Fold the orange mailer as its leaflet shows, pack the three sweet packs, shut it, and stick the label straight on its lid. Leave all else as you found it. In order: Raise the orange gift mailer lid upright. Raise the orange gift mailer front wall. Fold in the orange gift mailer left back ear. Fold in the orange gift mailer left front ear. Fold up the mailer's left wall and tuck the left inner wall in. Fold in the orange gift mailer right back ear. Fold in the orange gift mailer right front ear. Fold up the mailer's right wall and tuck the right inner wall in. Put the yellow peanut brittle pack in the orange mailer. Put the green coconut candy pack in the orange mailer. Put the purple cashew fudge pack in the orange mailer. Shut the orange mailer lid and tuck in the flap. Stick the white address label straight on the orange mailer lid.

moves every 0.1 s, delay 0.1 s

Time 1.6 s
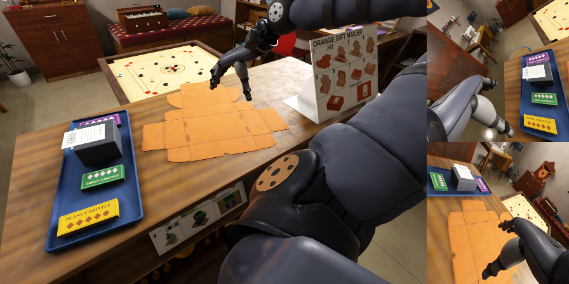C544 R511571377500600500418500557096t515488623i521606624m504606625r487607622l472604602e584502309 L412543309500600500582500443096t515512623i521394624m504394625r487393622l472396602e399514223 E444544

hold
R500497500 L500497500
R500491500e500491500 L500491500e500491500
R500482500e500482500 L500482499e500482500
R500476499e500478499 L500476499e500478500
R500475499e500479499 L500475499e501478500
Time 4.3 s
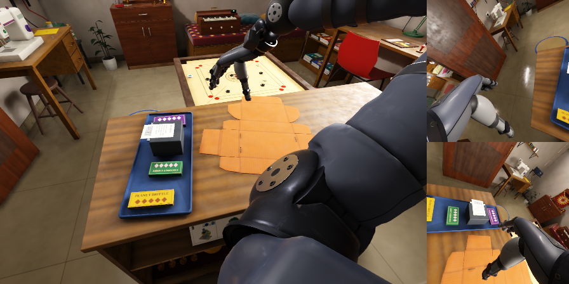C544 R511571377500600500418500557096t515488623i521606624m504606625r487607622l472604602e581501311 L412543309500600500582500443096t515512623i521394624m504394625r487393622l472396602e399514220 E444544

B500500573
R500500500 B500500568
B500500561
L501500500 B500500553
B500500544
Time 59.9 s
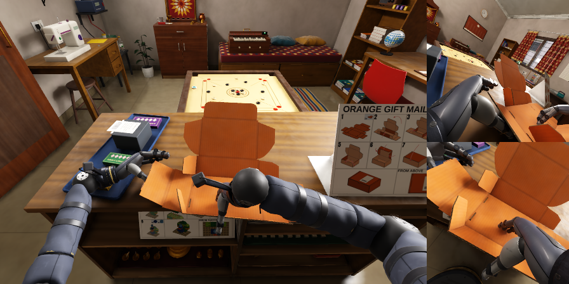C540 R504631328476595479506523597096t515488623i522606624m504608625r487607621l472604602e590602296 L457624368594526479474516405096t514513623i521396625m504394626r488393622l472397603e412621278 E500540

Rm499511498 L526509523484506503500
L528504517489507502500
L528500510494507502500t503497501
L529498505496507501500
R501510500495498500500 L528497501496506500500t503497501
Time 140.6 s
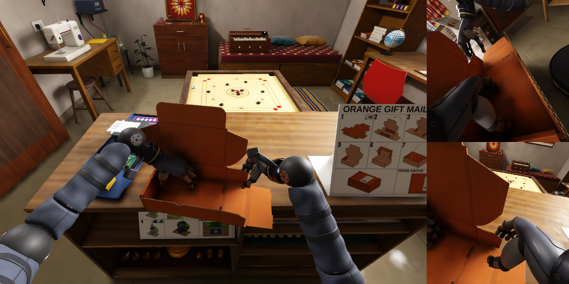C540 R523626354454589509518500598052t515513624i521580626m504580625r487581622l472583610e571631266 L469635354501600501400501501074t515498624i521408626m504410625r488408622l473409608e404603293 E500540

R477499471500502501500t500496500i500503500m500504500r500503500l500503500e503504488 Lt500494501i500502500
R470500477500504502500t500495500i500503500m500505500r500504500l500504499e492504493 Lt500495501i500501500m500500501
R465500486500508503500i500502500r500504500e488502501 Lt500495500
R464501496500512504500t500495500i500504500m500505500r500505500l501502500e487499510 Lt500496500i500499500
R466502505500514505500t500496500i501504500m500504500r500505500e486496515
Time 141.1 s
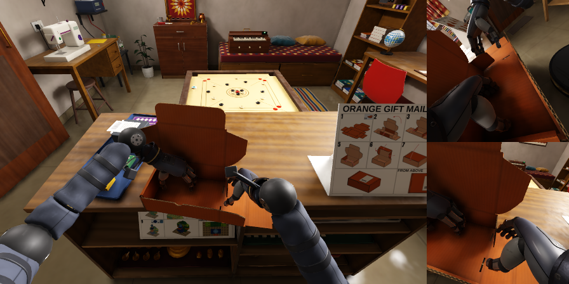C540 R506625342452586516531500595067t515506624i520590626m504587625r487588622l472590609e568632265 L469635354501600501400501501074t515499624i521409625m504410625r488408622l473409608e404603293 E500540

R470503512500515506500t500497500m500504500l500502500e486494519 Lt500497500
R475502517501514505500m500502500l499503499e489492522
R482502520501509503500e495490523
R491502518500504502500i500501500e504489521
R506501501499497499500i500499500e521491511 Lt500498501
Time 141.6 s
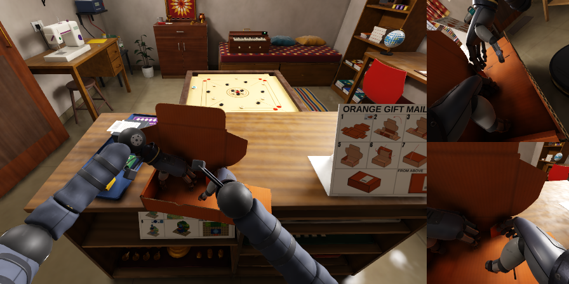C540 R494626350450582527550502587073t515503624i521592626m504591625r487591622l472591609e564627276 L469635354501600501400501501074t515498624i521409625m504410625r488408622l473409608e404603293 E500540

R517500483499490497500t500502500i500497500m500498500r500498500l500499500e534495498 Lm500499501
R526499479499486496500t500506500i500498500e541495492
R530498483500484495500t501508500i500498500m500497500r500499500l500501500
R531495488502482495500t500498500i500501500m500501500l499504499
R531493490503482496500t500494500i500502500m500502500r500502500l499505498
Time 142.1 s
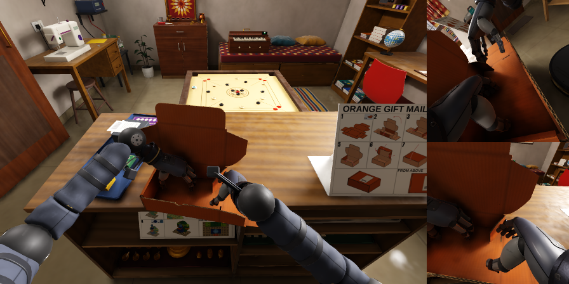C540 R506624340451586517530498596064t515509624i521589626m504588625r487590622l473589609e586623272 L469635354501600501400501500074t515499624i521409625m504410625r488408622l473409608e404603293 E500540

R527490491505483498500 Lt500497500
R520488494507483500500t500496500i500502500m500502500r500502500l500503499
R511486497508484502500t500498500
R505486500508484503500t500498500i500502500m500502500r500502500l499504498
R502487500508484503500i500501500
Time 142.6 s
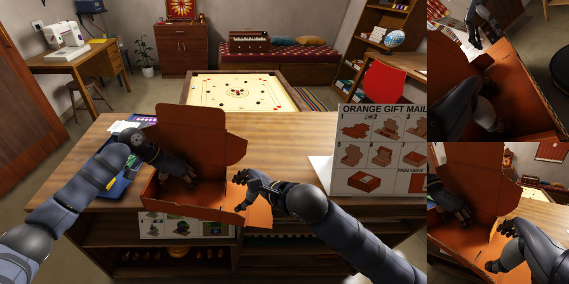C540 R517617336447584511495484599076t515501624i521592626m504592625r487592622l473593608e606614266 L469635354501600501400501501074t515499624i521409625m504410625r488408622l473409608e404603293 E500540

R502487500509485503500i500501500m500502500l500502499
R499490495509485503500
R496494488509485503500
R493499480509485504500l499503499 Lt500498500
R489505476509485504500
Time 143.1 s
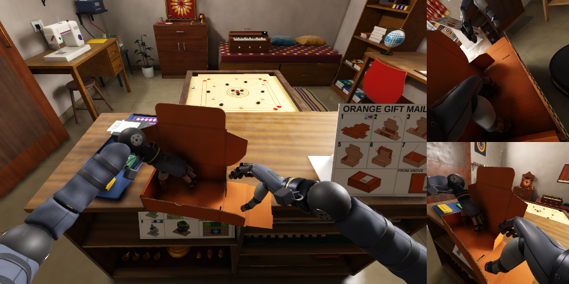C540 R516611330440579509468466589078t515501624i521593626m504593625r487593622l473593608e616606260 L469635354501600501400501501074t515499624i521409625m504410625r488408622l473409608e404603293 E500540

R483517483508488503500
R480525494506490502500
R486521510506488503500
R495511524506487504500e510469532
R498504531506488503500
